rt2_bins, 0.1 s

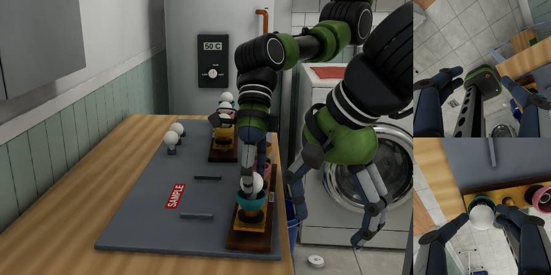R 383 248 132, 0 0 -100, -13 -99 0, 48, tips 0 -33 145, 12 32 147, -12 32 147. L 277 485 190, 0 0 -100, 81 -59 0, 67, tips 0 43 145, 12 -42 147, -12 -41 147. Base. Camera 373 971 470, 12 -94 -33, -99 -13 -1

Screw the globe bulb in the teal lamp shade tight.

0 128 127 128 126 127 168 153 128 128 128 128 128 128 128 128 128 128 128 128 128 128 128 118 128 128 128 128 128 128 128 128 128 128 128 128
